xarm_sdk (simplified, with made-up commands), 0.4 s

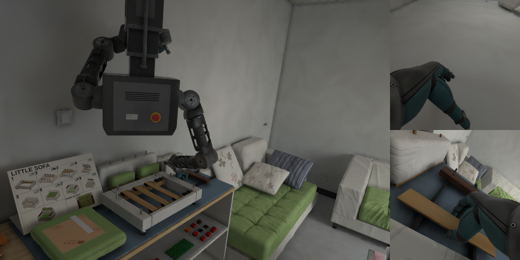R 366 -340 38, -1 1 -100, 53 -85 -1, 32, tips 15 24 124, 24 71 125, 7 71 125, -10 41 58. L 529 -138 911, 67 51 -54, -71 65 -27, 96, tips 15 12 123, 21 -106 124, 4 -106 125, -13 -107 122. Base. Camera -1219 129 864, 92 -31 -25, -30 -95 9
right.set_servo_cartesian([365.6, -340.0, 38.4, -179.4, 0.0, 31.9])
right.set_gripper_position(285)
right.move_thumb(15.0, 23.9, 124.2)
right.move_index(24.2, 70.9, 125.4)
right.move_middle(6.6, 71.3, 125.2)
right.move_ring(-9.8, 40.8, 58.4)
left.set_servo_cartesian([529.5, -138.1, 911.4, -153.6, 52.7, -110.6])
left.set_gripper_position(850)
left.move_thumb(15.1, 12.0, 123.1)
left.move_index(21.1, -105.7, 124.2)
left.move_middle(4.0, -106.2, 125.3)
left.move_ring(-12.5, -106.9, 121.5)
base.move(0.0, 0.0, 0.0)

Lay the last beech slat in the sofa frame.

right.set_servo_cartesian([361.2, -337.7, 75.9, -179.6, 0.2, 32.0])
right.set_gripper_position(155)
right.move_thumb(17.0, 43.9, 119.2)
right.move_index(22.2, 59.4, 123.5)
right.move_middle(6.0, 61.6, 122.3)
right.move_ring(-9.8, 42.1, 55.9)
left.set_servo_cartesian([529.4, -138.4, 911.6, -153.5, 52.7, -110.6])
